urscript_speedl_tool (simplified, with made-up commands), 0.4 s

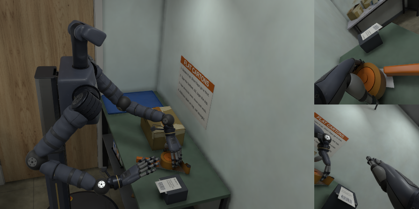R 35 983 1031, 81 50 31, 47 -87 17, 29, tips 56 104 74, 27 143 97, 4 153 102, -18 145 98, -40 123 85. L 157 1104 1304, -5 100 1, -44 -3 90, 96, tips 15 14 122, 22 -109 122, 4 -106 125, -12 -101 122, -28 -102 104. Base. Camera 1153, 4 50 87, 100 -8 0

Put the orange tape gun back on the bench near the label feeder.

right: speedl(in_tool([0.000, 0.000, 0.000, 0.00, 0.00, 0.00]), a=5)
right: rq_move(178)
right: set_thumb([0.000, 0.000, 0.000])
right: set_index([0.000, 0.000, 0.000])
right: set_middle([0.000, 0.000, 0.000])
right: set_ring([0.000, 0.000, 0.000])
right: set_little([0.000, 0.000, 0.000])
left: speedl(in_tool([0.000, -0.003, 0.019, 0.01, -0.01, 0.00]), a=5)
left: rq_move(11)
left: set_thumb([0.000, 0.000, 0.000])
left: set_index([0.000, 0.000, 0.000])
left: set_middle([0.000, 0.000, 0.000])
left: set_ring([0.000, 0.000, 0.000])
left: set_little([0.000, 0.000, 0.000])
set_base([0.000, 0.000, 0.000])
